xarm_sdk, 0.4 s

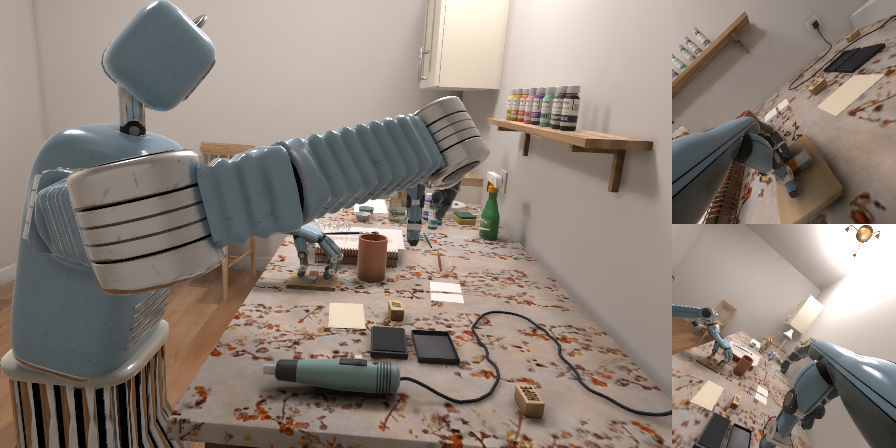R 541 -32 303, -2 35 -94, 10 93 35, 108, tips 16 23 126, 25 155 127, 6 195 115, -8 51 73, -16 51 99. L 340 431 29, 1 1 -100, -100 -1 -1, 46, tips 16 -58 127, 25 -121 127, 6 -120 127, -11 -121 122, -28 -124 106. Camera 474 -767 460, -7 97 -25, 100 8 4
right.set_servo_cartesian([540.6, -32.0, 303.0, 159.6, -2.9, 174.7])
right.set_gripper_position(850)
right.move_thumb(16.1, 22.9, 126.4)
right.move_index(24.9, 155.2, 127.3)
right.move_middle(5.6, 194.6, 115.4)
right.move_ring(-8.1, 51.2, 72.6)
right.move_little(-15.5, 50.8, 99.0)
left.set_servo_cartesian([340.4, 430.5, 28.7, -179.6, 0.4, -89.4])
left.set_gripper_position(361)
left.move_thumb(16.4, -58.1, 127.4)
left.move_index(24.7, -120.7, 127.3)
left.move_middle(6.3, -120.3, 127.2)
left.move_ring(-11.2, -121.5, 122.3)
left.move_little(-27.6, -124.0, 106.0)

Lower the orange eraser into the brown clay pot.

right.set_servo_cartesian([540.7, -31.9, 303.0, 159.6, -2.9, 174.7])
right.move_thumb(16.1, 22.8, 126.3)
right.move_middle(5.6, 194.5, 115.5)
right.move_ring(-9.0, 52.8, 69.4)
right.move_little(-12.5, 50.7, 96.7)
left.set_servo_cartesian([340.7, 430.6, 28.5, -179.6, 0.4, -89.4])
left.set_gripper_position(262)
left.move_thumb(16.5, -64.1, 126.4)
left.move_index(24.7, -114.4, 127.3)
left.move_middle(6.3, -114.3, 127.2)
left.move_ring(-11.2, -115.1, 122.3)
left.move_little(-27.6, -117.2, 106.0)
